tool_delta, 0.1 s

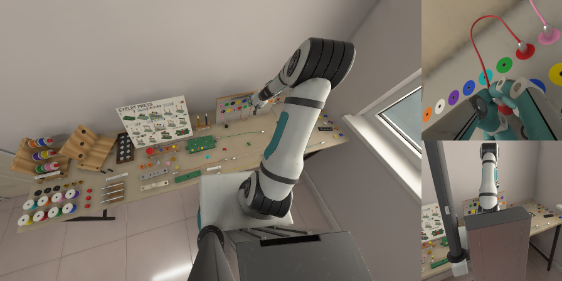R 283 717 675, -11 89 43, -23 -45 86, 29, tips 0 28 100, 7 -1 144, 12 15 147, -12 15 145, -7 -1 144. Base. Camera 917, 0 88 48, 100 0 0

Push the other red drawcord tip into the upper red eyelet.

R500503502500500500486t500500500i483503488m495497498r505498498l519501486 B500500500
